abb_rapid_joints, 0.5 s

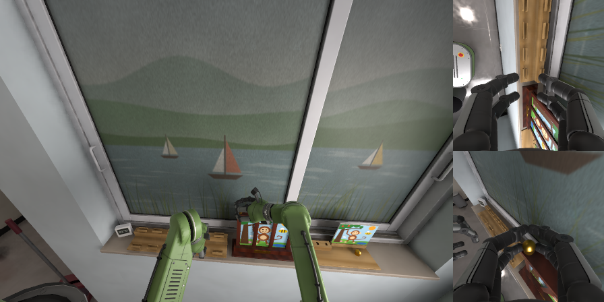R joints -16 -11 77 52 66 -86 73, 591 108 1190, 41 76 -50, 88 -47 0, 0, tips 19 -6 146, 18 6 146, -18 18 146, -18 -17 146. L joints 2 -52 89 89 132 125 -36, 451 229 1110, 41 8 -91, 89 19 42, 31, tips 19 24 147, 18 -24 147, -18 -24 146, -18 24 147. Torso joints 824. Base. Camera 120 26 1701, 86 25 -45, 28 -96 0
T_ROB_R: MoveAbsJ [-15.6,-11.3,76.7,52.0,66.0,-86.1,72.8], vmax, fine, tool0;
T_ROB_R: g_MoveTo 0.0;
T_ROB_R: Set_thumb [18.6,-6.5,145.5];
T_ROB_R: Set_index [18.4,6.5,145.7];
T_ROB_R: Set_middle [-18.4,17.8,146.2];
T_ROB_R: Set_ring [-18.4,-16.7,146.2];
T_ROB_L: MoveAbsJ [2.1,-52.3,88.6,88.7,132.1,124.9,-35.7], vmax, fine, tool0;
T_ROB_L: g_MoveTo 31.4;
T_ROB_L: Set_thumb [18.7,23.5,146.7];
T_ROB_L: Set_index [18.4,-23.9,146.8];
T_ROB_L: Set_middle [-18.4,-23.5,146.4];
T_ROB_L: Set_ring [-18.4,23.7,146.7];
Set_torso [823.7];
Set_base [0.0,0.0,0.0];

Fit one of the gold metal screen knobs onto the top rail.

T_ROB_R: MoveAbsJ [-15.4,-11.6,77.0,52.2,66.1,-86.4,72.9], vmax, fine, tool0;
T_ROB_R: g_MoveTo 34.5;
T_ROB_R: Set_thumb [18.6,-25.7,146.4];
T_ROB_R: Set_index [18.4,25.8,146.8];
T_ROB_R: Set_middle [-18.4,24.2,146.5];
T_ROB_R: Set_ring [-18.4,-24.6,146.6];
T_ROB_L: g_MoveTo 32.0;
T_ROB_L: Set_thumb [18.7,23.1,146.7];
T_ROB_L: Set_index [18.4,-23.9,146.9];
T_ROB_L: Set_middle [-18.4,-23.6,146.3];
T_ROB_L: Set_ring [-18.4,23.6,146.8];
Set_base [-0.1,0.0,0.0];
